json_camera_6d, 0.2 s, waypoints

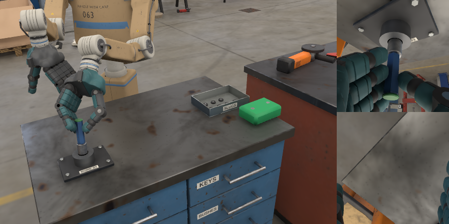R -447 -85 1206, 5 87 49, 95 10 -29, 156, tips 0 -96 181, 43 93 184, 14 93 184, -14 93 184, -43 93 184. L -275 40 981, -9 97 -22, 99 7 -8, 12, tips 0 20 179, 43 -18 183, 14 -18 183, -14 -18 183, -43 -18 183. Camera 1514, -6 -87 -49
{"right": {"position": [-0.447, -0.085, 1.206], "rotation": [0.303, -0.482, 0.822, 0.951, 0.104, -0.290], "gripper": 0.156, "thumb": [0.000, -0.096, 0.181], "index": [0.043, 0.093, 0.184], "middle": [0.014, 0.093, 0.184], "ring": [-0.014, 0.093, 0.184], "little": [-0.043, 0.093, 0.184]}, "left": {"position": [-0.275, 0.040, 0.981], "rotation": [0.061, 0.226, 0.972, 0.994, 0.071, -0.079], "gripper": 0.012, "thumb": [0.000, 0.020, 0.179], "index": [0.043, -0.018, 0.183], "middle": [0.014, -0.018, 0.183], "ring": [-0.014, -0.018, 0.183], "little": [-0.043, -0.018, 0.183]}}

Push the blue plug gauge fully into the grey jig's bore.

{"right": {"position": [-0.447, -0.085, 1.206], "rotation": [0.302, -0.480, 0.823, 0.952, 0.103, -0.290], "gripper": 0.156, "thumb": [0.000, -0.096, 0.181], "index": [0.043, 0.093, 0.184], "middle": [0.014, 0.093, 0.184], "ring": [-0.014, 0.093, 0.184], "little": [-0.043, 0.093, 0.184]}, "left": {"position": [-0.274, 0.044, 0.983], "rotation": [0.061, 0.179, 0.982, 0.995, 0.071, -0.075], "gripper": 0.000, "thumb": [0.000, 0.005, 0.174], "index": [0.043, -0.012, 0.181], "middle": [0.014, -0.011, 0.181], "ring": [-0.014, -0.010, 0.181], "little": [-0.043, -0.012, 0.181]}}
